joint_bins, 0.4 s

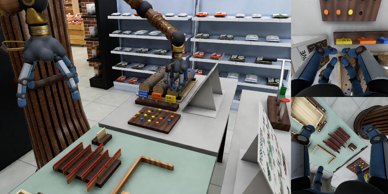R joints 91 60 -102 125 59 -97 -55, 474 -423 339, 0 0 -100, 0 100 0, 195, tips 0 -110 179, 109 0 179, 0 109 179, -109 0 179. L joints 53 53 -103 82 54 -75 86, 653 271 124, 0 0 -100, -68 -73 0, 29, tips 0 25 179, 24 0 179, 0 -24 179, -24 0 179. Torso joints 642. Base. Camera 1100 -882 621, -45 79 -41, 87 48 -2

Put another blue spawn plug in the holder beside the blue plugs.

128 128 127 128 128 128 128 255 128 128 128 128 128 128 128 128 128 128 128 128 84 121 143 103 126 132 144 38 128 128 128 128 128 128 128 128 128 128 128 128 129 128 128 128
